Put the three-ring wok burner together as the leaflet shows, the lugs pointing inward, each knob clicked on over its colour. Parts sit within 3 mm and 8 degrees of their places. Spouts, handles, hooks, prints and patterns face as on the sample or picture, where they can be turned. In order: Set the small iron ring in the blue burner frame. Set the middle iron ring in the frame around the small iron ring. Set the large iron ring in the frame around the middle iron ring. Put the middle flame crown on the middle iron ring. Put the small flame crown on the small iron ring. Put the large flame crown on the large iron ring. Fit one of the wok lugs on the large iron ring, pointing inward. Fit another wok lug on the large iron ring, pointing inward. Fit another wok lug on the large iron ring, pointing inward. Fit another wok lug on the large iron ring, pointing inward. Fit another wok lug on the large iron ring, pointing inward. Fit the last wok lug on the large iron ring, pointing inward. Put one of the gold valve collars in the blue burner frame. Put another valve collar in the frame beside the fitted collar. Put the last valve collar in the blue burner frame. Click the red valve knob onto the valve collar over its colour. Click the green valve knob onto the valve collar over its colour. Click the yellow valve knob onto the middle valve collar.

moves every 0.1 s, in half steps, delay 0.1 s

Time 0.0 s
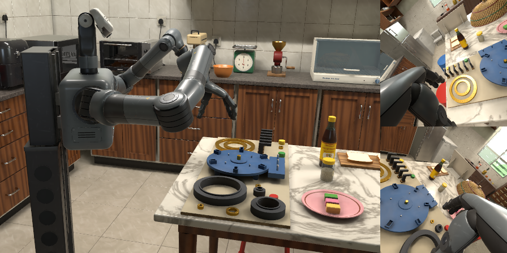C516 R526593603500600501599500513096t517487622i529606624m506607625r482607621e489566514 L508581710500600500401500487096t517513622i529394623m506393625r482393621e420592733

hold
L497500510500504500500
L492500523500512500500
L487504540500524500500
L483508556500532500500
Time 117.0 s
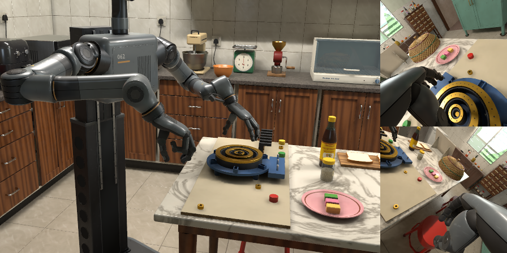C516 R489601516498600500600502506030t517523623i526570625m506570624r487540566e379555533 L553623640496600494416500555096t517520618i530387620m506386621r481386617e501585741

L500478500
L500478500
L500478500
L501478498e497514495
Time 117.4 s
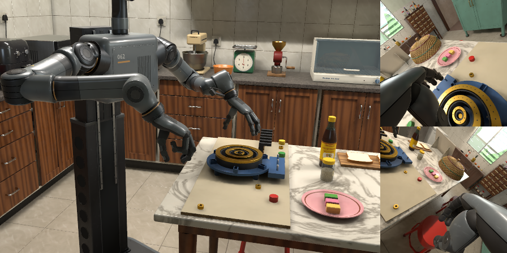C516 R489601516498600500600502506030t517523623i526570625m506570624r487540566e379555533 L553618640496600494416500555096t517520618i530387620m506386621r481386617e503584741

L502478499e486536484
L506474500499500496500e457586445
L504474501e426628398
L496476501501500502500e415634351
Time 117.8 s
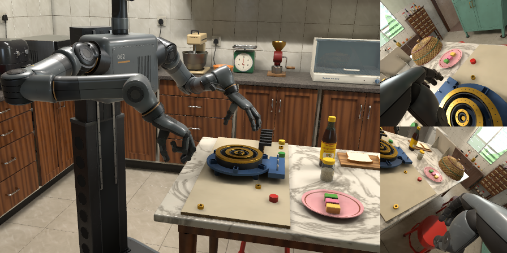C516 R489601516498600500600502506030t517523623i526570625m506570624r487540566e379555533 L554613640498600493417502555096t517520618i530387620m506386621r481386617e499593736

L496462499e429610314
L499450498e451572303
L499448498e477534328
L498454499e497508377
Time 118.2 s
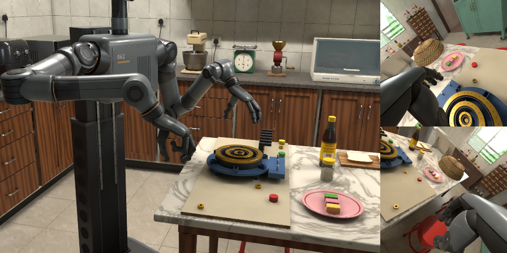C516 R489601516498600500600502506030t517523623i526570625m506570624r487540566e379555533 L554605640497600493417502555096t517520618i530387620m506386621r481386617e484617699

R499498502 L498466501e508498423
L499482504e507498465
hold
hold
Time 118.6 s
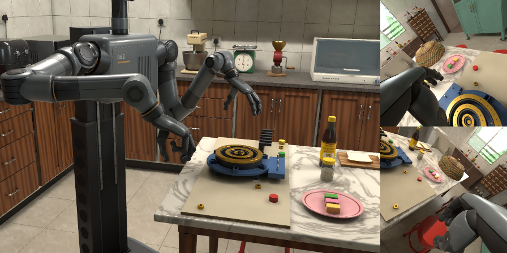C516 R489601516498600500600502506030t517523623i526570625m506570624r487540566e379555533 L553598640497600493417501555096t517520618i530387620m506386621r481386617e484617681

R502500501
hold
hold
R498504499 L501504498
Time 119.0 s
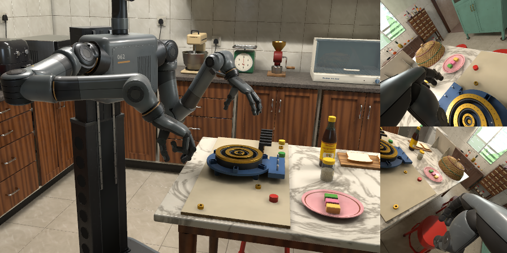C516 R489601516498600500600502506030t517523623i526570625m506570624r487540566e379555533 L554597640497600494417501555096t517520618i530387620m506386621r481386617e484617681

R498514499e498514499 L501516498e500514500
R498530499e498530499 L500530500e502530499
R500542500e500540500 L500540500e500542500
R502550501e500544500 L500548500e493542504
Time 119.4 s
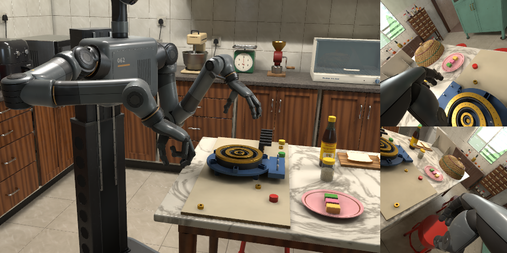C516 R489606516498600500600502506030t517523623i526570625m506570624r487540566e379558533 L554602640497600494417501555096t517520618i530387620m506386621r481386617e483621681

R500548500e500544500 L500550500e491542504
R500542500e500542500 L500544500e496542501
R500538500e500540500 L500540500e500540500
R500540500e500540500 L500540500e500540500
